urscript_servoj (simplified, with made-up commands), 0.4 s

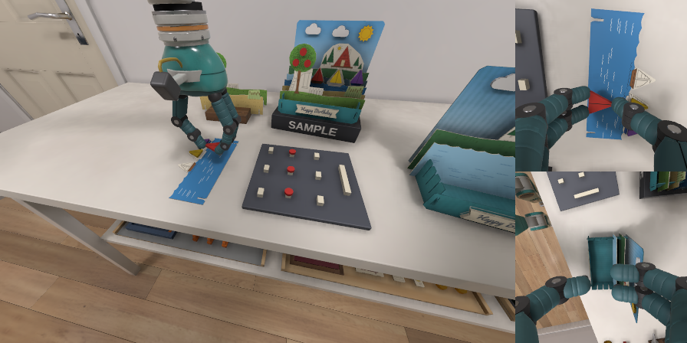R joints 102 71 -70 106 106 -96 70, 440 -216 275, 0 0 -100, 98 -20 0, 19, tips 0 -19 129, 12 17 130, -12 17 131. L joints 84 56 -82 107 84 -75 -21, 435 152 55, 0 -2 -100, 1 100 -2, 22, tips 0 20 145, 12 -19 147, -12 -20 146. Torso joints 473. Base. Head 11 43. Camera 189 16 230, 72 14 -68, 19 -98 0
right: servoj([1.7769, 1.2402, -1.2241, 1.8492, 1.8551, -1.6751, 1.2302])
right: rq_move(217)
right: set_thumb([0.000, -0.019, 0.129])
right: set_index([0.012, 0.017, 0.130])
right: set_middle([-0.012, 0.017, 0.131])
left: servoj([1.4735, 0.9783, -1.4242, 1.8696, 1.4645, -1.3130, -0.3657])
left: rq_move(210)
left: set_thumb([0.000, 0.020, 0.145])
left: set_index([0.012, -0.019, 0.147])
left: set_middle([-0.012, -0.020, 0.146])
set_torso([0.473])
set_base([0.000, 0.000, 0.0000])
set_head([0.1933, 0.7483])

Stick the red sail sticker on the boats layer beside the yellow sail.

right: rq_move(218)
right: set_middle([-0.012, 0.018, 0.131])
left: servoj([1.4107, 1.1428, -1.4221, 1.9598, 1.4502, -1.2798, -0.4504])
left: rq_move(240)
left: set_thumb([0.000, 0.013, 0.143])
left: set_index([0.012, -0.012, 0.145])
left: set_middle([-0.012, -0.016, 0.145])
set_base([0.000, 0.000, -0.0001])
